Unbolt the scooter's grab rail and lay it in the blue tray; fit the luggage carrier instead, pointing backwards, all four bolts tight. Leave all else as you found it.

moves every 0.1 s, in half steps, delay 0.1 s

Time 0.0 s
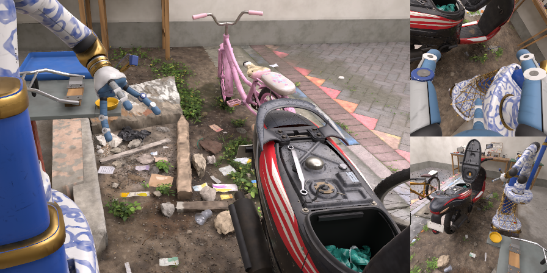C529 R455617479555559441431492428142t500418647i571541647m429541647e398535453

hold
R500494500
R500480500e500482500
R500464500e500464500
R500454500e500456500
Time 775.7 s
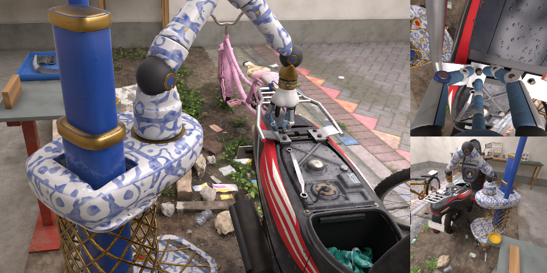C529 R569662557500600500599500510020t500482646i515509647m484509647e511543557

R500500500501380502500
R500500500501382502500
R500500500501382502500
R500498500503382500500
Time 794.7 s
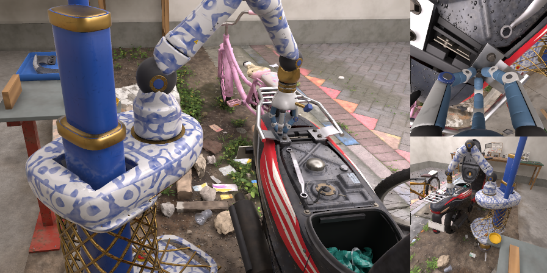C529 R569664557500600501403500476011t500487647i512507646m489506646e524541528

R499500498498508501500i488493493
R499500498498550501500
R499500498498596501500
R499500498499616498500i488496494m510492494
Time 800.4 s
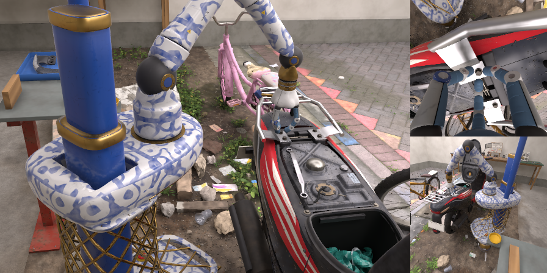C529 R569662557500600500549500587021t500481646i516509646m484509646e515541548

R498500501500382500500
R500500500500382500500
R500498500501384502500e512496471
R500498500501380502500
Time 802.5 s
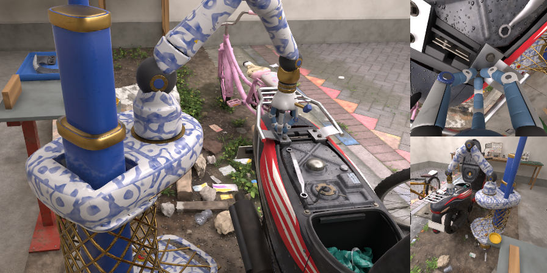C529 R569665557500600500400500492008t500488646i510506645m490506645e524541530

R498500501498612501500
R500500500500616500500
R499500498499618498500
R500500500497618500500
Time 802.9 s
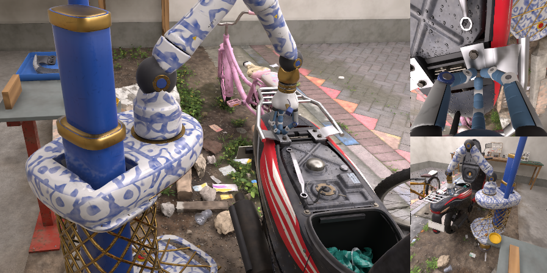C529 R569665557501600500428500570008t500488645i510506645m490506645e521540537

R500500500498618501500
R500500500500618500500
R500500500500616500500i490492494m511495494e483506538
R498500501498614501500
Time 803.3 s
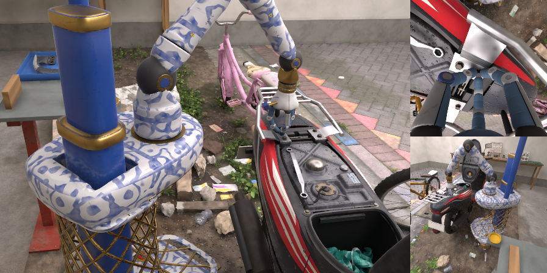C529 R570665557500600500508500600008t500488645i510506645m490506645e518541544

R498500501498616501500
R500500500500616500500
R500500500499616498500
R500500500499616498500
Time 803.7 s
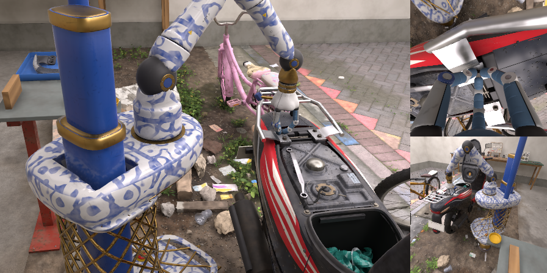C529 R570665557500600500588500548008t500488645i510505646m490506645e515543552

R498500501500616500500
R498500501500616500500e483516541
R500500500499616498500
R500500500499618498500i487496493m509491494
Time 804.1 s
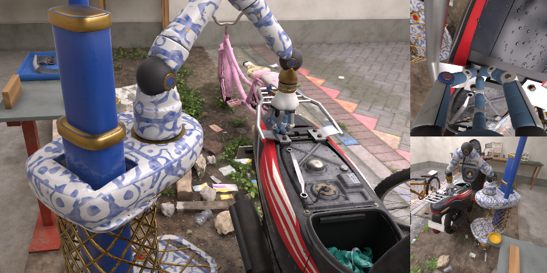C529 R570665557500600500596500473009t500488645i512503645m491509645e511546560

R500500500500616500500i487498493m508489493
R500502500500614500500
R500500500500616500500i487500494m506487494
R500500500499610498500t500506496i488503495m503486495
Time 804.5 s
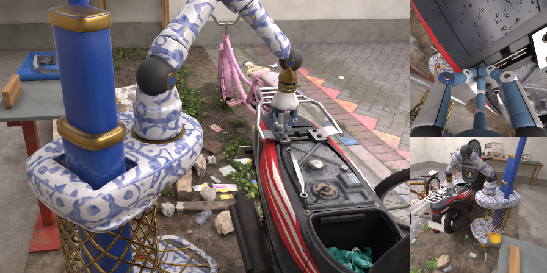C529 R570665558500600500541500409008t500488645i511501644m494511645e508550568

R498500501497568500500t500507496i487504495m503484494
R496502501500524500500i489506497m503482494
Rt500507497m503481494e498504504
Ri489507497
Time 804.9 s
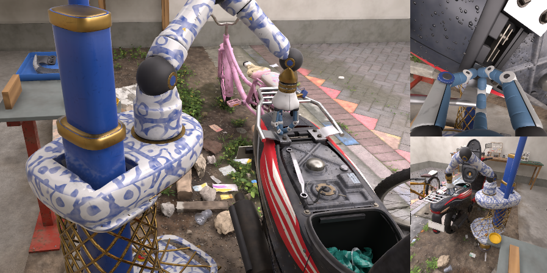C529 R570665557501600500512500401007t500489645i509501644m494512645e507552571

hold
R500500500500500500500
hold
Rt501509496i493500498m504481493
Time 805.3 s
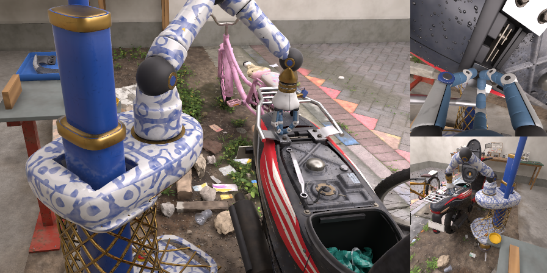C529 R570664557501600500511500401007t500488646i505507644m493511645e507553571

hold
R500500500500500500500
hold
Rt500509495i495499498
hold
Ri496500498m505484493
Rt500504498i498500499m503494497
Rt500500501i500501500m499500500
Rt500499500i501501500m499500500
Rt500498500i501501500m498500500
Rt500498499i502501500m497500500
Rt500496500i503502500m496501500
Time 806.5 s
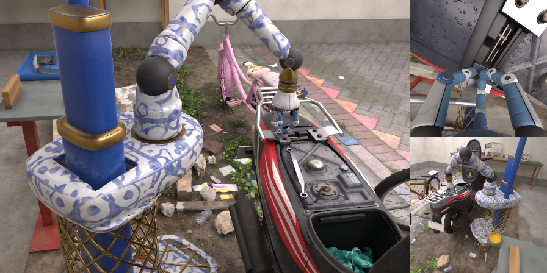C529 R570664557501600500511500401011t500486646i507507644m492512645e507553571

Rt500497500i503502500m496501500
Rm497501500
Ri504501501m497499500
Rt500499501i505501502m497498501
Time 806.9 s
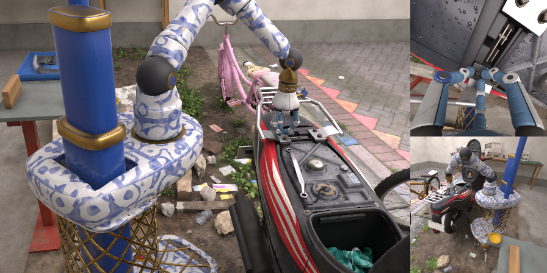C529 R570665557501600500511500401017t500483646i510509644m488513645e507553571

R498496501i505500502m497498501
R496490501501498502500m497498501
R496482501t500499500i502500501
R497476500i502500500
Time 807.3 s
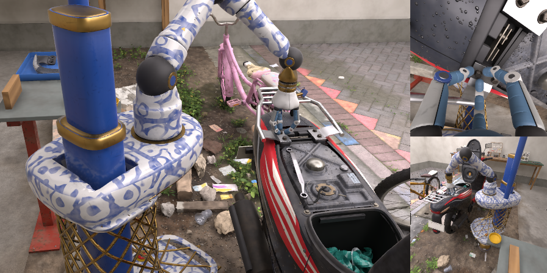C529 R570663557501600500512500401021t500482647i515509646m485510646e506551570

R500466500498500501500
R502458499i501500500
R500458500
R500462500
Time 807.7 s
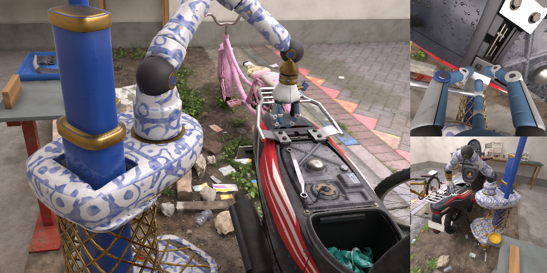C529 R570655557500600500512500401022t500481647i516509646m484510646e502547569

R500474500
hold
hold
hold
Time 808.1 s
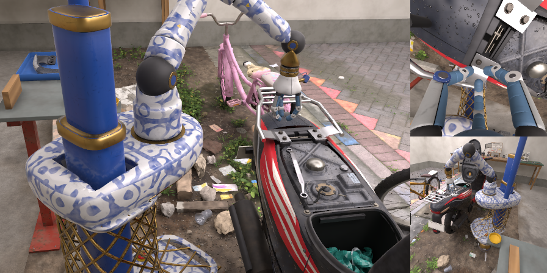C529 R570651557500600500512500401022t500481647i516509646m484510646e501546568

R500500500
Rt500499500i501501500m499500500
Rt500489504i509506504m490505504
Rt500469506i527516506m472516506
Rt500454503i544525502m456525502
Rt500450496i545526496m455526496
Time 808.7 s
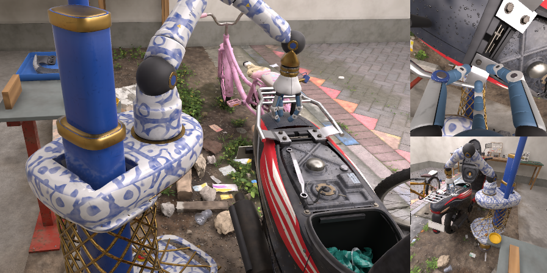C529 R570651557500600500512500401060t500461652i532519652m467519652e501546568

Rt500465494
hold
hold
hold
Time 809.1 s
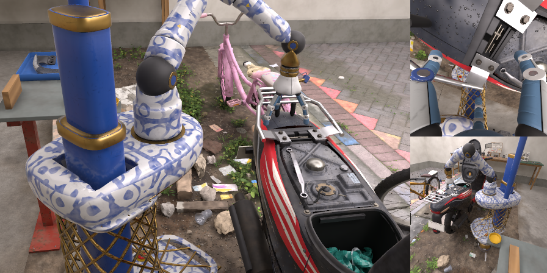C529 R570651557500600500512500401142t500418647i570540647m430540647e501546568

hold
R502498493503500500500t500507500i497498500m503498500
R505496485506500500500t500513500i492495500m508495500
R507496478506502500500t500512500i490494500m511494500
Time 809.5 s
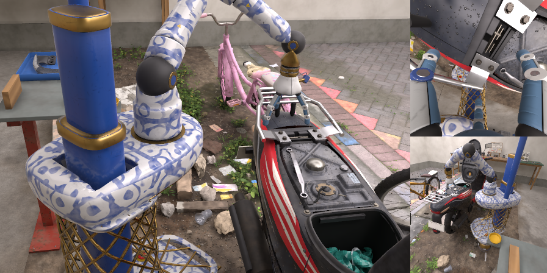C529 R570651557500600501512501401142t500421647i568540647m431539647e502545566

R506498476506502500500t500509500i490494500m510495500
R506500474507502502500t500506500i490494500m510495500
R508500472508504501500t500505500i490494500m510494500
R508502469508504501500t500505500i490494500m510494500
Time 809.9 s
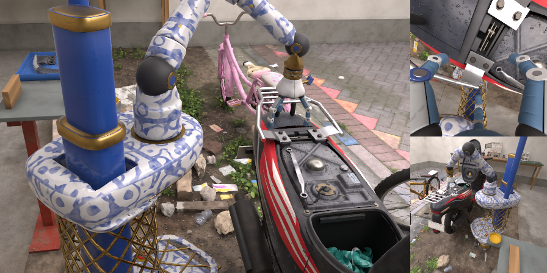C529 R571651551499600506511506401114t500434647i556532647m444532647e506544562

R505502466508502501500t500506500i490494500m510494500
R507504465508502501500t500507500i490494500m510494500
R507506465508504501500t500508500i490494500m510494500
R507508465511504501500t500508500i490494496m510494496
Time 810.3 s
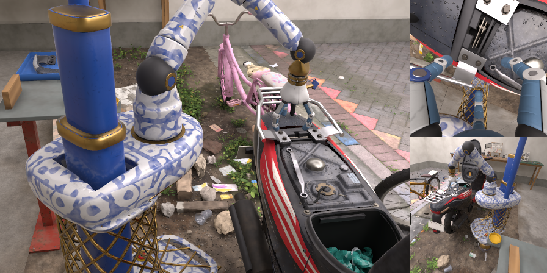C529 R573651544499599513508513401090t500442647i544525647m456525647e511543557

R505508464511504501500t500509499i490494491m510494491
R505508464508504501500t500509500i489494488m511494488
R503510463508504501500t500509498i490494489m510494489e525508481
R503512463511504501500t500511493i490495494m510494494
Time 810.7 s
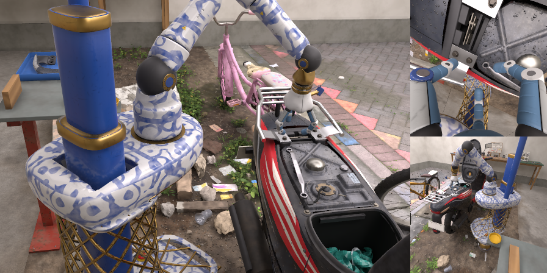C529 R574653537499598520505520402062t500452647i530517637m470517637e516544551

R504514465511502501500t500512489i492495497m508495497
R502514466508502501500t500512488i495497499m505497499
R501514467508504501500t500511493i497498500m503498500
R501514467508504501500t500508496
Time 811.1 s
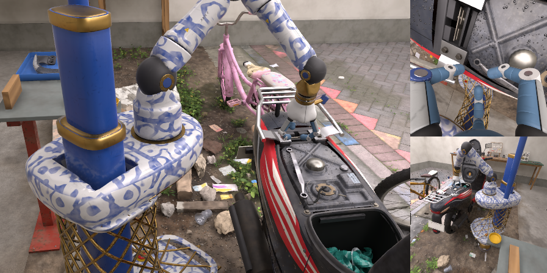C529 R574656529499596527503527404039t500468635i521512632m479512632e522545545

R501516470508502501500t500506499
R501514473507502499500t500505500
R500514476507502499500t500499500i492496495m508496495
R500514479506502500500t500502500i499500500m501500500
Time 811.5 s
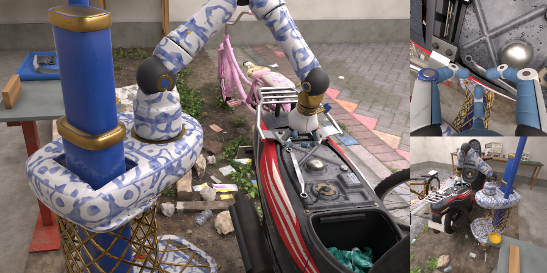C529 R575660523500594533501533406031t500476633i520511633m480511633e527548540

R500514482504502499500i501501501m499501501
hold
Ri502501501m498501501
hold
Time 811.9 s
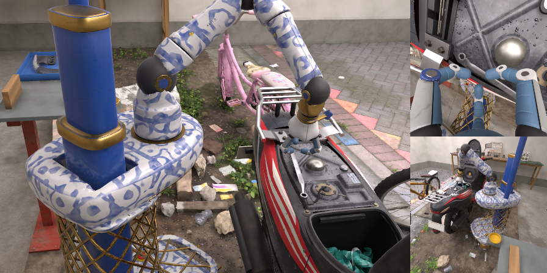C529 R575662520500593536500536407030t500477633i519511633m481511633e529549537

hold
R499500498501500502500
hold
R500500500
